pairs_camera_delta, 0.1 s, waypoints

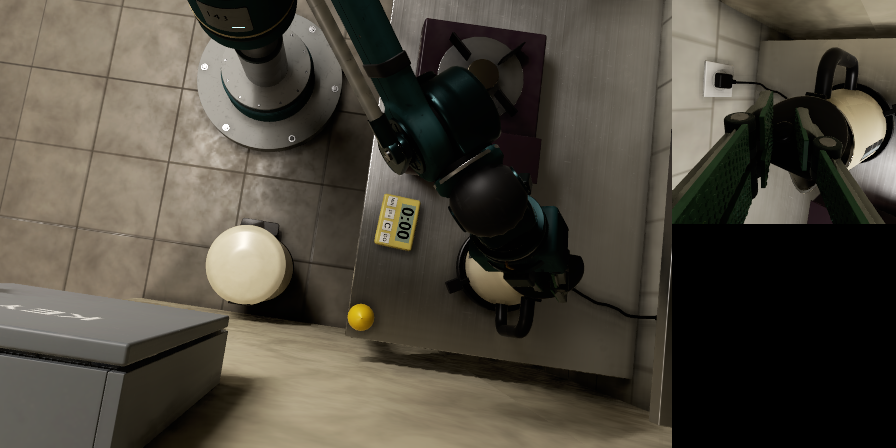R 329 86 833, 53 37 76, -83 4 55, 22. Camera 1136, 0 -11 -99

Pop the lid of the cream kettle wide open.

position x=-1 y=+9 z=-5 rotation rx=+4.0 ry=+1.4 rz=+1.5 grip=-3
